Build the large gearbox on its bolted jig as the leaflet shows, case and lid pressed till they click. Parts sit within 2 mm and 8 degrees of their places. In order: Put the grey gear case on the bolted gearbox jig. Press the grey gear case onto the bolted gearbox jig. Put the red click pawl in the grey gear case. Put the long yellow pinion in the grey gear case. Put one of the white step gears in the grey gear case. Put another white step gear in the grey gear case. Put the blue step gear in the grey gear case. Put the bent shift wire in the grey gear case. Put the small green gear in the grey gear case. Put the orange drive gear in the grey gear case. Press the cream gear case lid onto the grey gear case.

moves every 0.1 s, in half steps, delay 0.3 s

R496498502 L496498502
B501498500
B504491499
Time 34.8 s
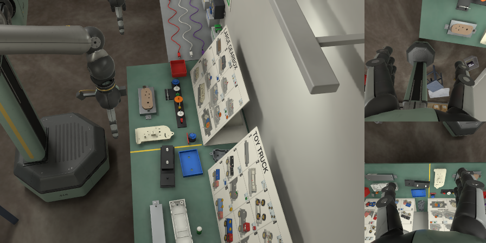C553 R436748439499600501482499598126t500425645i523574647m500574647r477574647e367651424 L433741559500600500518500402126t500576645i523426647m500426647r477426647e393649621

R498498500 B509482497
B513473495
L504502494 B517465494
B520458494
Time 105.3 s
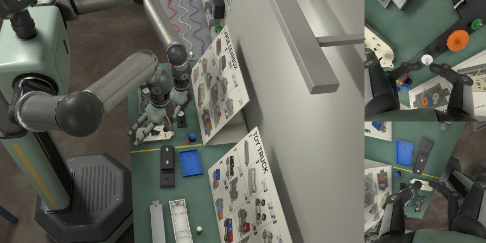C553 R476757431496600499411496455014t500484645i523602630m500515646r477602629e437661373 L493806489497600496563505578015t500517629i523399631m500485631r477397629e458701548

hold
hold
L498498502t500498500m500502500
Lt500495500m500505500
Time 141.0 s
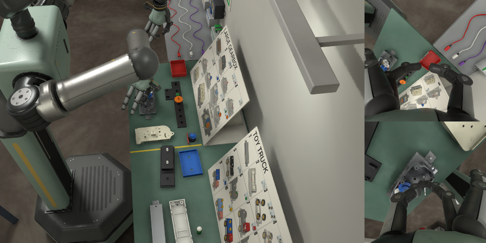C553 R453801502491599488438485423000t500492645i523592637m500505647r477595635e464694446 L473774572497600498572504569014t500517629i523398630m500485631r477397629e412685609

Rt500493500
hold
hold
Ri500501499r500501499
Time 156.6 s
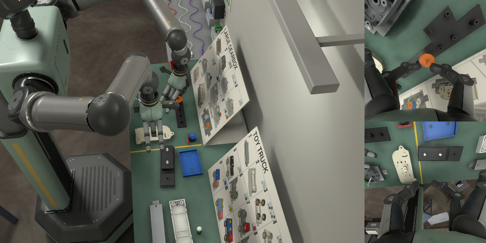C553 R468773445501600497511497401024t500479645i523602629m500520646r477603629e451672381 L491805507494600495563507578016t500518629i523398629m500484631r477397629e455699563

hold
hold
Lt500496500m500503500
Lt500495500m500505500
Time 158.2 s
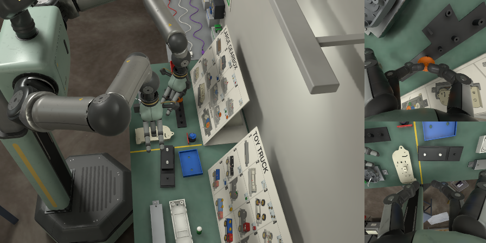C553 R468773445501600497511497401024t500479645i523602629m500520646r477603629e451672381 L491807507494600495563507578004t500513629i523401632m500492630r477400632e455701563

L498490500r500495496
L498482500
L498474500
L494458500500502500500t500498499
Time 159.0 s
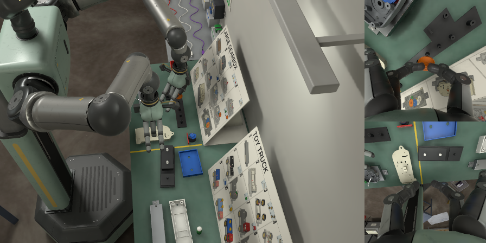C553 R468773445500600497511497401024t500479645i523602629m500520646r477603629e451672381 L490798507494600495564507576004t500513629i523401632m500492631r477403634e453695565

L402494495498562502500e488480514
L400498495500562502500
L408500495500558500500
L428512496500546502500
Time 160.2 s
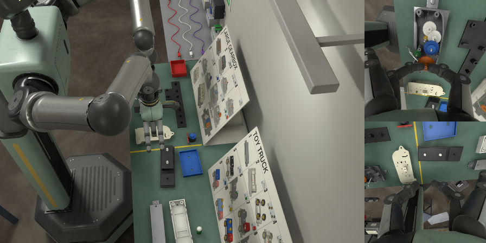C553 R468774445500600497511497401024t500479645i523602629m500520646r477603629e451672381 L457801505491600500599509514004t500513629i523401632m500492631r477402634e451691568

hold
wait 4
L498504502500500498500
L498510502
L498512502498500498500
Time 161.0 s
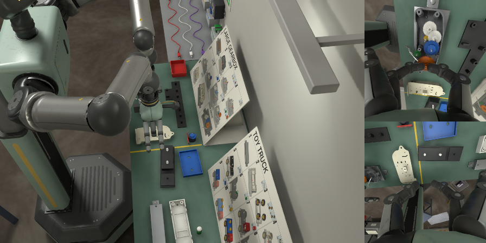C553 R468773445501600497511497401024t500479645i523602629m500520646r477603629e451672381 L457800505491600500599509514004t500513629i523401632m500492631r477402634e451691568

L500510502
L498506502
L498504500
hold
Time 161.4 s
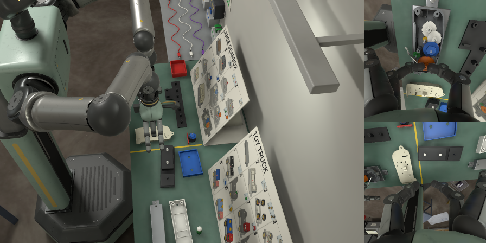C553 R468773445501600497511497401024t500479645i523602629m500520646r477603629e451672381 L458803505492600499599508514004t500513629i523401632m500492631r477402634e451693569

L498502500
hold
L498502500
L498500500
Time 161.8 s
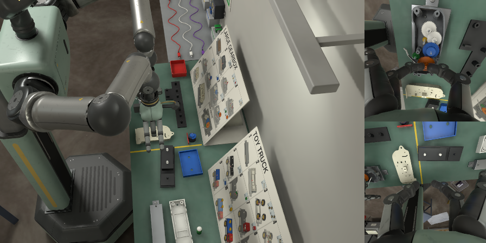C553 R468773445501600497511497401024t500479645i523602629m500520646r477603629e451672381 L458804505492600499599508514004t500513629i523401632m500492631r477402634e452693568

hold
hold
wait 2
L498500500
L498502500
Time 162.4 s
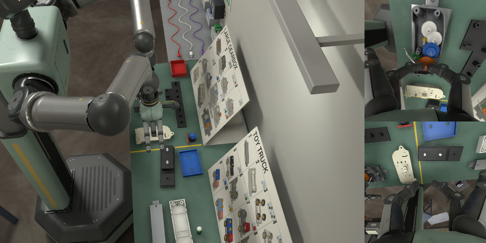C553 R468773445501600497511497401024t500479645i523602629m500520646r477603629e451672381 L458804505492600499599508514004t500513629i523401632m500492631r477402634e452694568

Lt500499500m500501500r500499500e502496492
Lt500501500m500499500
hold
L498500500t500502500m500499500r500501501
Lm500498500r500502502
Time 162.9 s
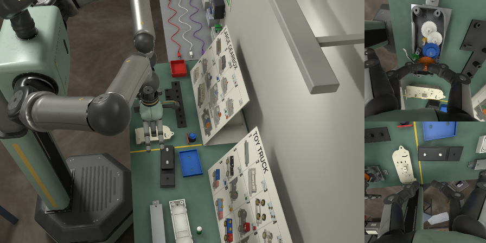C553 R468773445501600497511497401024t500479645i523602629m500520646r477603629e451672381 L458804505492600499599508514004t500513629i523401632m500491631r477403634e452693567

Lt500504500m500497500r500502502
Li500499499m500495500r500498498
Lt500502500i500498498m500496499r500496496
Li500497497
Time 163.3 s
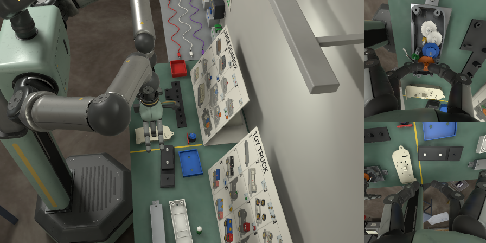C553 R468773445501600497511497401024t500479645i523602629m500520646r477603629e451672381 L458805505492600499599508514008t500515629i523401632m500489631r477404635e452693568

Lt500499500r500493494
hold
hold
Li500497497r500498498
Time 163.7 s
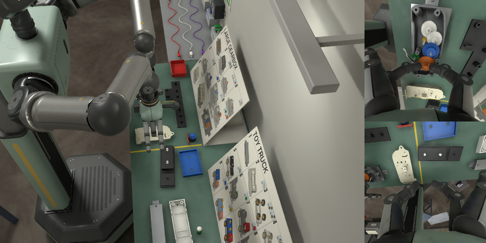C553 R468773445501600497511497401024t500479645i523602629m500520646r477603629e451672381 L458805505492600499599508514014t500517629i523401633m500486631r477403634e452693568

hold
Li500497498
hold
R498500502 L498496502i500496496
R496506510 L498488502i500497497
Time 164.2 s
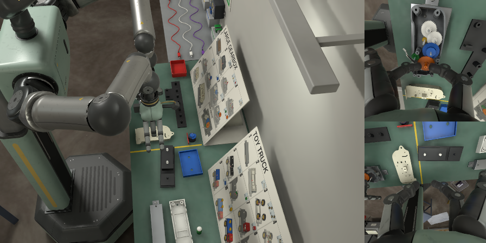C553 R468773445501600497511497401024t500479645i523602629m500520646r477603629e451672381 L458805505492600499599508514013t500516629i523402633m500485631r477398630e452693568

R495516524 L498474504
R491530546500498500500 L500456516
R490544564 L503442536500502498500
R490558572502498500500e542528577 L506446566
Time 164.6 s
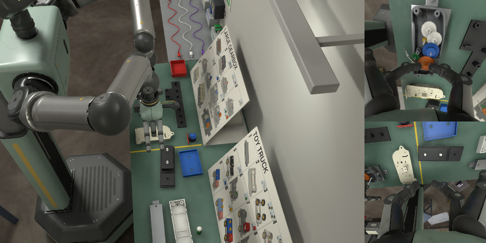C553 R468775446501600497511497401024t500479645i523602629m500520646r477603629e453673383 L458803505492600499599508514013t500516629i523398630m500485631r477398630e451691568

R488568568 L510456588
R491570548 L513462596500502498500
R495568526 L513462596e438480570
R496554508 L511460596502502498500e436480564
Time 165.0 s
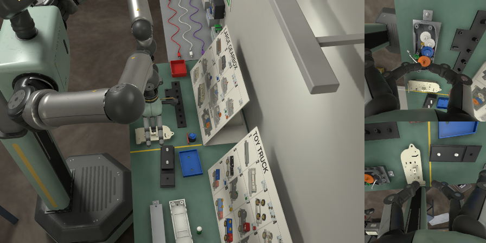C553 R466786459500600497512497401024t500479645i523602629m500520646r477603629e461679399 L459792515494600499599507513013t500516629i523398629m500485631r477398630e442684581

R498536498 L511460592e438488558
R498516498 L511460594502502498500e437492554
R498504498 L513462594e439496550
L510466586e449498537
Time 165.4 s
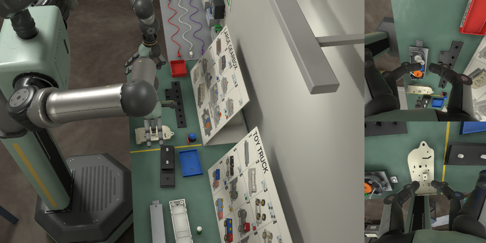C553 R465799465500600497512497401024t500479645i523602629m500520646r477603629e465687404 L462784537495600499599505511013t500516629i523398629m500485631r477398630e428681596

L508470576502500498500e457500529
L508476554
L503486530
L500492512
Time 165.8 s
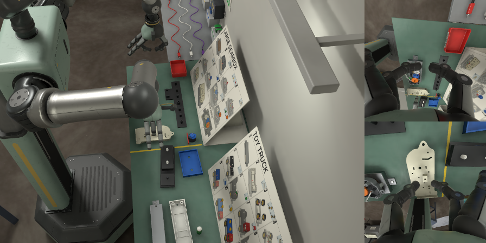C553 R465800465500600498512498401024t500479645i523602629m500520646r477603629e466687404 L465776556496600499599504511013t500516629i523398629m500485631r477398630e415681605

hold
hold
hold
hold
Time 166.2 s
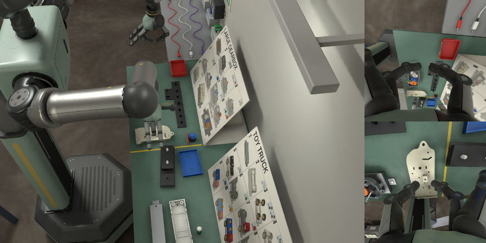C553 R465800465500600498512498401024t500479645i523602629m500520646r477603629e466687404 L466774563497600499599503511013t500516629i523398629m500485631r477398630e412681607

hold
L500498496
hold
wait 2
R498508498
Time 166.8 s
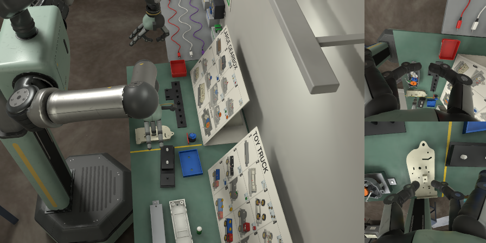C553 R465800465500600498512498401024t500479645i523602629m500520646r477603629e466687404 L466774563497600500599503511013t500516629i523398629m500485631r477398630e413681607

R500516498500498502500
R500526498
R500528498500500502500
R498524498
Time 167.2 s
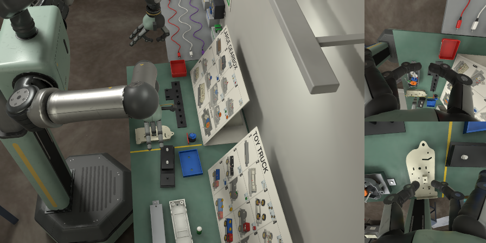C553 R465802465500600497513498401024t500479645i523602629m500520646r477603629e466689405 L466774562497600500599503511013t500516629i523398629m500485631r477398630e413681607

R498518498
R498510498
hold
hold
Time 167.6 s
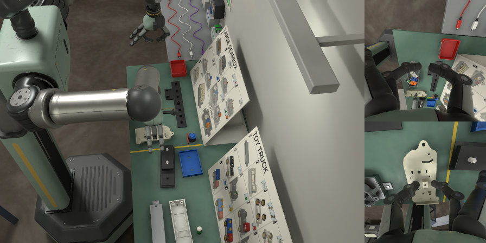C553 R465808465498600497513498401024t500479645i523602629m500520646r477603629e467693406 L466774562497600500599503511013t500516629i523398629m500485631r477398630e413681607

Rt500502500m500499500
Rt500505500m500495500
hold
Rt500505500m500495500
Rt500505500m500495500
Rt500505500m500495500
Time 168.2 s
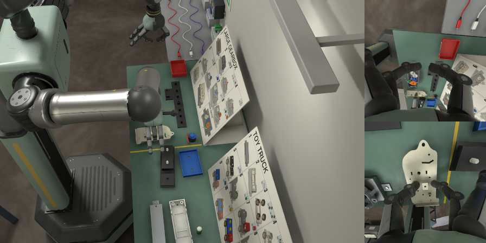C553 R465808465499600497513498401019t500481645i523602629m500518647r477603629e467693406 L466774562497600500599503511013t500516629i523398629m500485631r477398630e413681607

Rt500505500m500495500
Rt500501500m500499500
Rt500505498i500498502m500492497r500498502
Rt500509496i500494505m500485493r500494505
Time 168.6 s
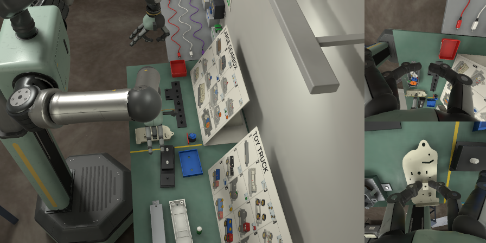C553 R465808465499600497513498401010t500485645i523602629m500513647r477603629e467693406 L466774562497600500599503511013t500516629i523398629m500485631r477398630e413681607

Rt500512494m500480490
Ri500494505m500482491r500494505
Rt500513494i500494505m500481491r500494505
Rt500512495i500493505r500494505
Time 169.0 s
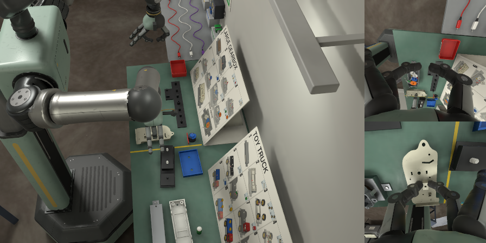C553 R465808465499600497513498401007t500487645i523598633m500511646r477598633e467693406 L466774562497600500599503511013t500516629i523398629m500485631r477398630e413681607

Ri500493505r500493505
R498496498i500493504
R498486498i500493504
R498472498i500493504r500497502
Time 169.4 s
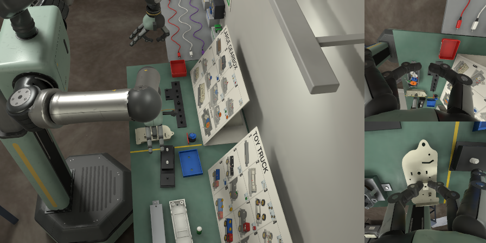C553 R465808465499600497513498401006t500487644i523591638m500511646r477592638e467693406 L466774562497600500599503511013t500516629i523398629m500485631r477398630e413681607

R498448498i500493504r500497502
R498426502500504500500
R493422520500518500500
R487432540500538500500e491462526
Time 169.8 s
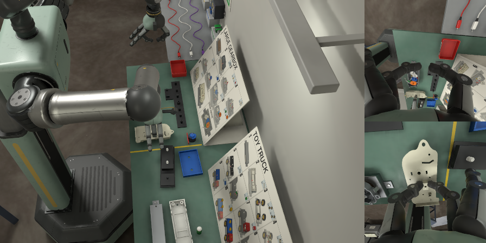C553 R465802465499600497513498401006t500487644i523583643m500511646r477588641e466689404 L466774562497600500599503511013t500516629i523398629m500485631r477398630e413681607

R480460561500556500500
R478486575500568498500
R476500581500574498500
R476500579500574500500
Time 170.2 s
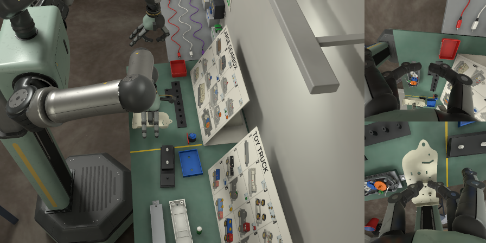C553 R463788473499600498487498401006t500487644i523580644m500511646r477586642e464681409 L466774562497600500599503511013t500516629i523398629m500485631r477398630e413681607

R474500579502574500500
R474500577502572498500
R474500577500572498500e494516580
R474500577500572500500e484498582
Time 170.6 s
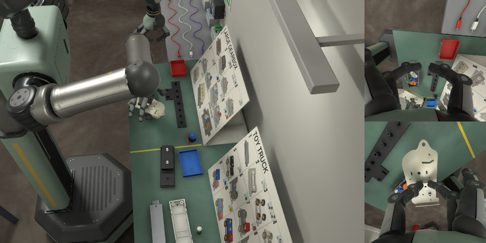C553 R458789491498600498437497423006t500487644i523580644m500511646r477586642e466687425 L466774563497600500599503511013t500516629i523398629m500485631r477398630e413681607

R476500575500570500500e482498575
R482502565500562498500
R485504542502544500500 L498498496
R491506524502526500500
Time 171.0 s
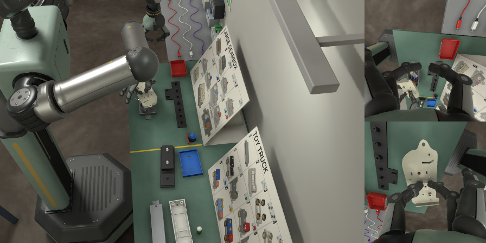C553 R453789508498600498406497466006t500487644i523580644m500511646r477586642e464688442 L466774563497600500599503511013t500516629i523398629m500485631r477398630e413681607

hold
R496500500
hold
R498498498500500500500
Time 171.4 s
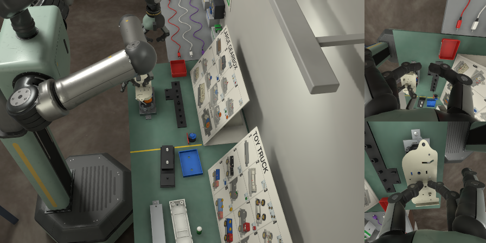C553 R451790515498600498401497488006t500487644i523580644m500511646r477586642e463691448 L466774562497600500599503511013t500516629i523398629m500485631r477398630e413681606

hold
hold
hold
hold
hold
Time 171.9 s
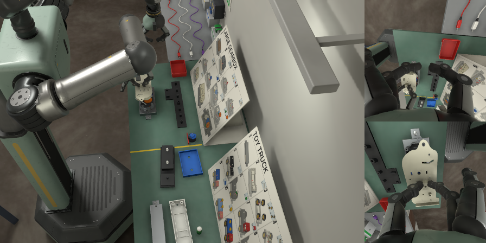C553 R451790515497600498401497488006t500487644i523580644m500511646r477586642e463691448 L466774562497600500599503511013t500516629i523398629m500485631r477398630e413681607

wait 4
R502500490
R508502484502500502500
R511504480504500504500
R511506480504500504500
R508506486502500504500
R502506494
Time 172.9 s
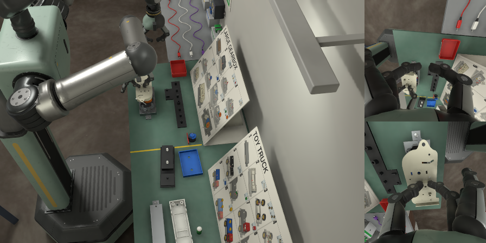C553 R452791513496600499401496488006t500487644i523580644m500511646r477586642e464692444 L466774562497600500599503511013t500516629i523398629m500485631r477398630e413681607

R498506498
R498506498
R498504498
R498502498
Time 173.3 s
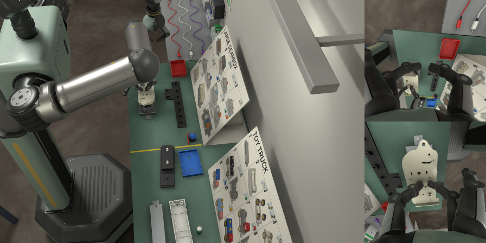C553 R454793511494600501401494488006t500487644i523580644m500511646r477586642e465693442 L466774562497600500599503511013t500516629i523398629m500485631r477398630e413681607

hold
R498500498
hold
hold
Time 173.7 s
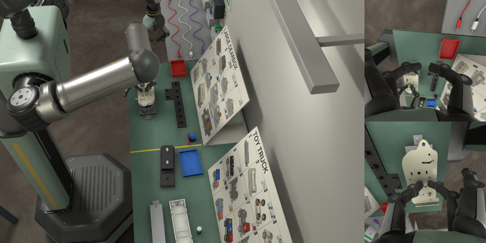C553 R454794511494600500401494488006t500487644i523580644m500511646r477586642e465694442 L466774562497600500599503511013t500516629i523398629m500485631r477398630e413681607

hold
R500504498
R500508498
R498510498
R498510498
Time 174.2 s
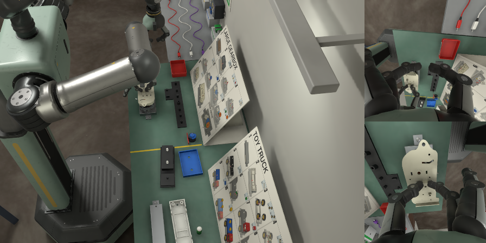C553 R454794511494600500401494488006t500487644i523580644m500511646r477586642e465694442 L466774562497600500599503511013t500516629i523398629m500485631r477398630e413681607

R498508498
R498506498
R498504498
R498504498
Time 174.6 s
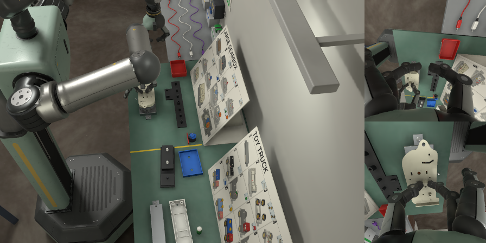C553 R454797511494600500401494488006t500487644i523580644m500511646r477586642e466695442 L466774562497600500599503511013t500516629i523398629m500485631r477398630e413681607

R498504496
R498504496
hold
hold
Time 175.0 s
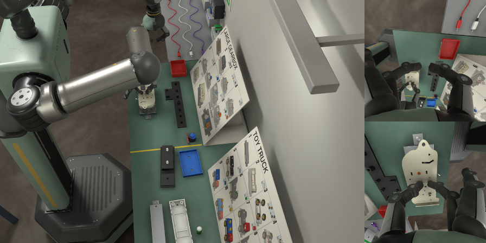C553 R454798511494600501401494488006t500487644i523580644m500511646r477586642e466696443 L466774562497600500599503511013t500516629i523398629m500485631r477398630e413681607

hold
hold
hold
R498500498
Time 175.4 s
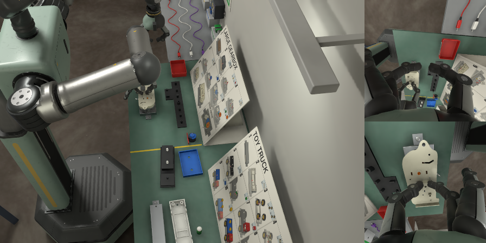C553 R454798511494600501401494488006t500487644i523580644m500511646r477586642e466697443 L466774562497600500599503511013t500516629i523398629m500485631r477398630e413681607

R498502498
R498504498
R498506496
R498510496
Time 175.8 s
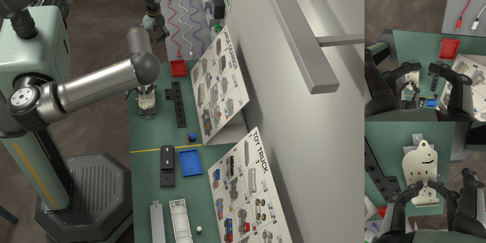C553 R454799511494600501401494488006t500488644i523580644m500511646r477586642e466697443 L466774562497600500599503511013t500516629i523398629m500485631r477398630e413681607

R498516496
R498522496
R498526496
R496530496
R496534496
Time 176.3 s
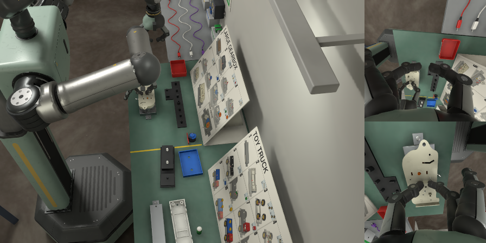C553 R454799511495600501401495488005t500489643i523580644m500512646r477586642e466697443 L466774562497600500599503511013t500516629i523398629m500485631r477398630e413681607

hold
hold
R494526496
R494518496
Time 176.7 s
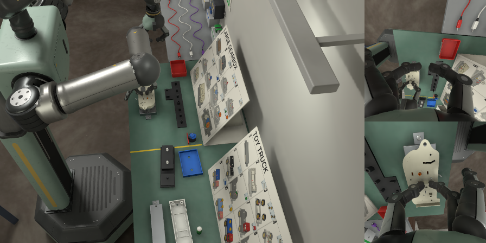C553 R454800511495600502401495488005t500490642i523580644m500513645r477586642e466698443 L466774562497600500599503511013t500516629i523398629m500485631r477398630e413681606

R494510496
R494502496
R496496496
R496492496500500500500
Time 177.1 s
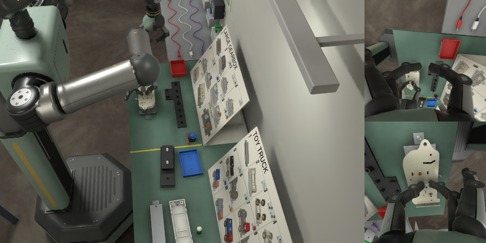C553 R454800511495600501401495488005t500490642i523580644m500513645r477586642e466698443 L466774562497600500599503511013t500516629i523398629m500485631r477398630e413681607

hold
hold
hold
Rt500512495i500499500m500482492r500501499
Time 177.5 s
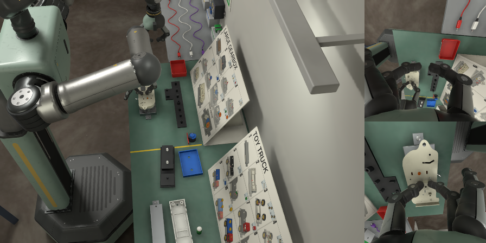C553 R454799511494600501401495488006t500488644i523580644m500512646r477586642e466697443 L466774563497600500599503511013t500516629i523398629m500485631r477398630e413681607

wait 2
Ri500498500r500498501
Rr500496502
hold
Rt500507497i500501500m500491496r500499500
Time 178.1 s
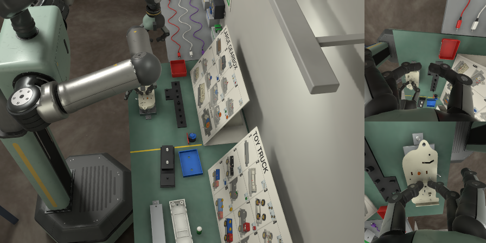C553 R454799511494600501401495488006t500487644i523577645m500512646r477584642e466697443 L466774562497600500599503511013t500516629i523398629m500485631r477398630e413681607

Rt500499500m500499500r500503499
Rm500501500
Rt500499500r500502499
Rt500499500m500501500
Rt500498500r500502498
Rt500495500m500504500r500502498
Rr500504497
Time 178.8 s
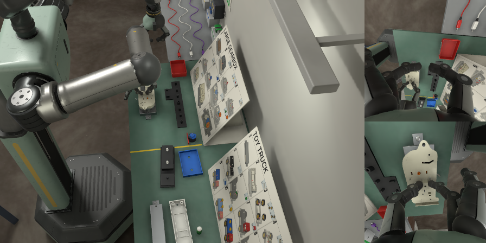C553 R454798511494600501401495488009t500486645i523578645m500513647r477587641e466697442 L466774562497600500599503511013t500516629i523398629m500485631r477398630e413681607

Rt500495500
Rt500496500
R498494500i500502499
R498486498t500501500i500504498r500506497
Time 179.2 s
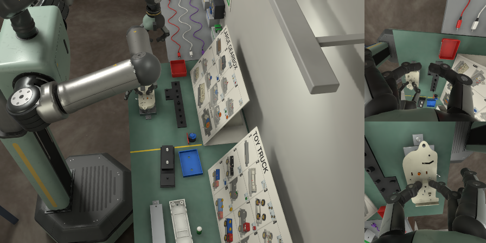C553 R454798510494600501401495488016t500483644i523578645m500516647r477582644e466697442 L466774562497600500599503511013t500516629i523398629m500485631r477398630e413681607

R496472496500498500500t500498500i500513493m500503499r500511493
R494456498500496498500i500516490r500517488e492466500
R494446498498492498500i500516490m500502500r500512491
R492440498498490498500i500512492
